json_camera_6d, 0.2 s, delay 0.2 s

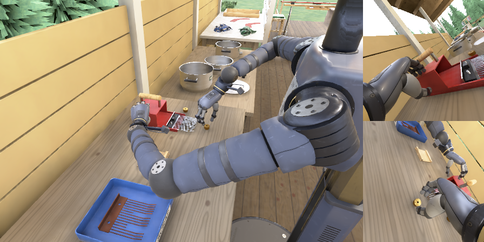R 117 -2 1014, -2 83 56, -88 25 -41, 36, tips 15 21 124, 24 73 125, 6 73 125, -10 40 66, -22 39 60. L -158 -23 1013, -5 16 99, 4 99 -15, 48, tips 15 -15 124, 21 -78 125, 4 -78 125, -13 -79 122, -28 -81 110. Base. Camera 628, 0 -82 -57
{"right": {"position": [0.117, -0.002, 1.014], "rotation": [0.480, 0.501, -0.720, -0.877, 0.254, -0.408], "gripper": 0.036, "thumb": [0.015, 0.021, 0.124], "index": [0.024, 0.073, 0.125], "middle": [0.006, 0.073, 0.125], "ring": [-0.010, 0.040, 0.066], "little": [-0.022, 0.039, 0.060]}, "left": {"position": [-0.158, -0.023, 1.013], "rotation": [0.998, -0.032, 0.058, 0.041, 0.987, -0.154], "gripper": 0.048, "thumb": [0.015, -0.015, 0.124], "index": [0.021, -0.078, 0.125], "middle": [0.004, -0.078, 0.125], "ring": [-0.013, -0.079, 0.122], "little": [-0.028, -0.081, 0.110]}, "base": [0.000, 0.000, 0.000]}

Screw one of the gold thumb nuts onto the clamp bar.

{"right": {"position": [0.115, 0.009, 1.024], "rotation": [0.480, 0.499, -0.722, -0.877, 0.255, -0.407], "gripper": 0.037, "thumb": [0.015, 0.021, 0.124], "index": [0.023, 0.072, 0.126], "middle": [0.006, 0.072, 0.125], "ring": [-0.010, 0.040, 0.067], "little": [-0.021, 0.039, 0.060]}, "left": {"position": [-0.159, -0.010, 1.023], "rotation": [0.998, -0.041, 0.054, 0.051, 0.980, -0.190], "gripper": 0.033, "thumb": [0.015, -0.015, 0.124], "index": [0.021, -0.077, 0.125], "middle": [0.005, -0.060, 0.121], "ring": [-0.013, -0.079, 0.122], "little": [-0.028, -0.081, 0.110]}, "base": [0.000, 0.000, 0.000]}
